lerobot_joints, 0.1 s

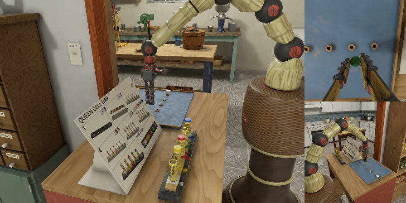R joints 5 35 24 73 0 49 16, 714 -60 81, 0 0 -100, 36 93 0, 26. Torso joints 263. Base. Camera 750 1093 595, -3 -91 -42, -100 5 -4
{"j1.pos": 5.0, "j2.pos": 34.5, "j3.pos": 23.6, "j4.pos": 72.6, "j5.pos": -0.1, "j6.pos": 48.7, "j7.pos": 16.1, "grip.pos": 20, "t1.pos": 262.6, "forward.pos": 0.0, "left.pos": 0.0, "turn_left.pos": 0.0}

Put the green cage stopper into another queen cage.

{"j1.pos": 0.5, "j2.pos": 31.1, "j3.pos": 24.3, "j4.pos": 75.7, "j5.pos": 0.2, "j6.pos": 48.7, "j7.pos": 20.4, "grip.pos": 13, "t1.pos": 262.6, "forward.pos": 0.0, "left.pos": 0.0, "turn_left.pos": 0.0}
